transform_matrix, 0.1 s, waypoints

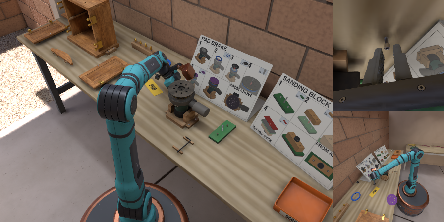R 635 121 32, 21 -53 -82, 93 37 0, 17. Base. Camera -327 -559 1084, 54 45 -71, 60 -80 -5
matrix: -0.306 0.929 0.209 0.635 0.764 0.371 -0.528 0.121 -0.568 -0.002 -0.823 0.032; gripper: 0.017
base: 0.000 0.000 0.000

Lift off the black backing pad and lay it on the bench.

matrix: -0.447 0.878 0.168 0.635 0.732 0.468 -0.496 0.121 -0.515 -0.099 -0.852 0.102
